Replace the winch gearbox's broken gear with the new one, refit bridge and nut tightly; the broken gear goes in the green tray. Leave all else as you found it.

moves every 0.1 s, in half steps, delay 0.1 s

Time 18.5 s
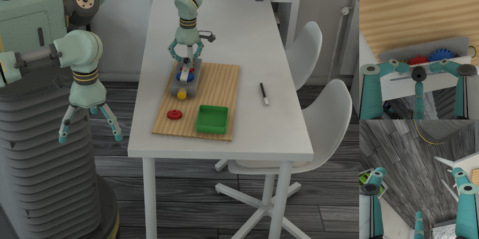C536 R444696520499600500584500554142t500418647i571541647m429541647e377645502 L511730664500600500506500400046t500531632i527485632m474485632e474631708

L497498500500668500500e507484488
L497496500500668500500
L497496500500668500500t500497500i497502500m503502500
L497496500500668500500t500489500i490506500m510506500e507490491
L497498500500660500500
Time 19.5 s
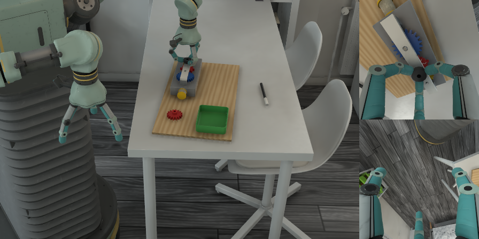C536 R444696520499600500584500554142t500418647i571541647m429541647e377644502 L512730664500600500401500512025t500521631i517489631m482490631e475626705

Lt500497499i494504497m506503497
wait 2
L496496499500450500500t500497498
L496498499500400500500e501512506
L496498499500356500500
L497496500500340500500i494504496m507503496
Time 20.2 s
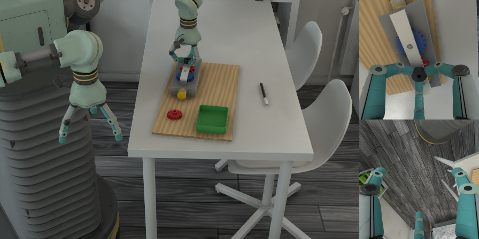C536 R444696520499600500584500554142t500418647i571541647m429541647e377644501 L512730664500600500401500484024t500520631i517490631m482490631e475626705

L497496500500334500500t500496498i492504495m508504495e499520512
L497496500500332500500t500495497i491505494m509505494
L497496500501332498500t500494497
L497496500501332498500e499520512
L497496500501332498500
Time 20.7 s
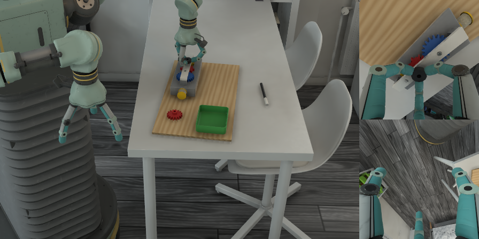C536 R444696520499600500584500554142t500418647i571541647m429541647e377645502 L511730664500600500470500405024t500520631i517490631m483490631e474629707

L499496502498332499500
L499496502498332499500e499526512
L499496502500332500500
L499496502500332500500
L499496502500332500500
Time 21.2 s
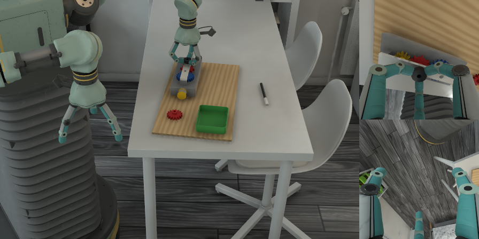C536 R444696520500600500584500554142t500418647i571541647m429541647e377644502 L511730663500600500573500431024t500520631i517490631m483490631e473633710

L499496502500332500500e499528512
L499496502500332500500
L498496503500332500500
L498496503500332500500
L496496502500332500500e497526510
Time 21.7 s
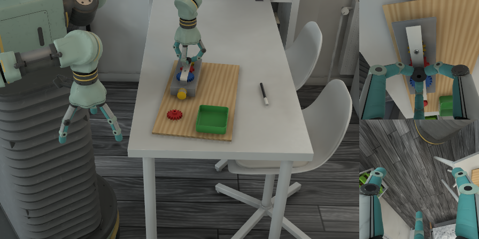C536 R444696520499600500584500554142t500418647i571541647m429541647e377644502 L512730663501600500593500536024t500520631i517490631m483490631e472637712

L496496502500332500500
L496496502499332502500
L496496502499334502500e499536512
L496496502499332502500
L496496502500340500500t500496498i493504496m507505496
